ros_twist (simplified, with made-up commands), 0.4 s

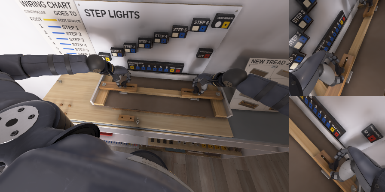R 588 -77 983, 0 0 -100, 82 57 0, 47, tips 15 16 125, 23 78 125, 7 78 126, -10 40 66, -21 39 59. L 442 327 984, -1 0 -100, -96 27 1, 47, tips 15 -15 124, 24 -78 126, 6 -78 125, -10 -41 65, -22 -40 59. Base. Head 26 56. Camera 114 31 1470, 50 25 -83, 44 -90 0

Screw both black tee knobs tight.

right_twist: {linear: {x: 0.000, y: 0.000, z: 0.000}, angular: {x: 0.01, y: -0.01, z: 1.30}}
right_gripper: {position: 0.047}
right_thumb: {thumb_x: 0.000, thumb_y: 0.000, thumb_z: 0.000}
right_index: {index_x: 0.000, index_y: 0.000, index_z: 0.000}
right_middle: {middle_x: 0.000, middle_y: 0.000, middle_z: 0.000}
right_ring: {ring_x: 0.000, ring_y: 0.000, ring_z: 0.000}
right_little: {little_x: 0.000, little_y: 0.000, little_z: 0.000}
left_twist: {linear: {x: 0.002, y: 0.000, z: -0.001}, angular: {x: -0.01, y: -0.02, z: 1.29}}
left_gripper: {position: 0.047}
left_thumb: {thumb_x: 0.000, thumb_y: 0.000, thumb_z: 0.000}
left_index: {index_x: 0.000, index_y: 0.000, index_z: 0.000}
left_middle: {middle_x: 0.000, middle_y: 0.000, middle_z: 0.000}
left_ring: {ring_x: 0.000, ring_y: 0.000, ring_z: 0.000}
left_little: {little_x: 0.000, little_y: 0.001, little_z: 0.003}
cmd_vel: {linear: {x: 0.000, y: 0.000}, angular: {z: 0.000}}
head: {pan: 0.00, tilt: 0.00}
